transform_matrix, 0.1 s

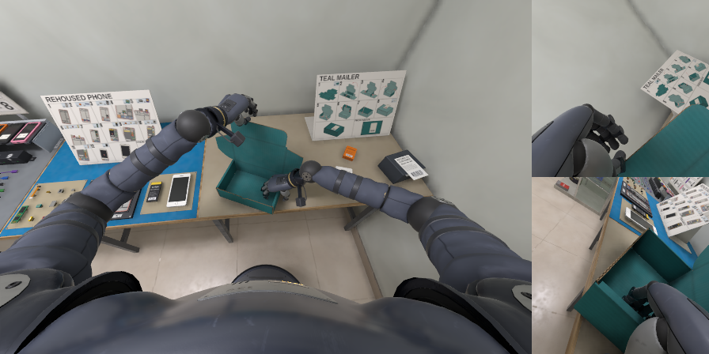R 446 -33 840, -1 -1 -100, 18 98 -1, 58, tips 15 10 124, 21 83 126, 4 83 125, -13 83 122, -28 86 109. L 590 63 1122, 48 -27 -84, -72 43 -55, 8, tips 11 -45 118, 21 -67 126, 4 -68 125, -12 -68 122, -28 -70 109. Base. Head 1 57. Camera 114 2 1508, 54 1 -84, 2 -100 0
right matrix: -0.983 0.183 -0.009 0.446 0.183 0.983 -0.008 -0.033 0.007 -0.010 -1.000 0.840; gripper: 0.058; thumb: 0.015 0.010 0.124; index: 0.021 0.083 0.126; middle: 0.004 0.083 0.125; ring: -0.013 0.083 0.122; little: -0.028 0.086 0.109
left matrix: -0.504 -0.720 0.477 0.590 -0.864 0.428 -0.266 0.063 -0.013 -0.546 -0.838 1.122; gripper: 0.008; thumb: 0.011 -0.045 0.118; index: 0.021 -0.067 0.126; middle: 0.004 -0.068 0.125; ring: -0.012 -0.068 0.122; little: -0.028 -0.070 0.109
base: 0.000 0.000 0.000
head: 0.019 1.000

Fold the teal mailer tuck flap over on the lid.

right matrix: -0.983 0.178 -0.035 0.444 0.179 0.983 -0.047 -0.037 0.026 -0.053 -0.998 0.823; gripper: 0.062; thumb: 0.015 0.011 0.124; index: 0.021 0.082 0.125; middle: 0.004 0.092 0.129; ring: -0.013 0.084 0.122
left matrix: -0.505 -0.731 0.459 0.590 -0.863 0.431 -0.263 0.061 -0.005 -0.529 -0.849 1.093; gripper: 0.016; thumb: 0.015 -0.033 0.125; index: 0.021 -0.061 0.126; middle: 0.004 -0.063 0.125; ring: -0.012 -0.063 0.122; little: -0.028 -0.065 0.109
head: 0.016 0.998
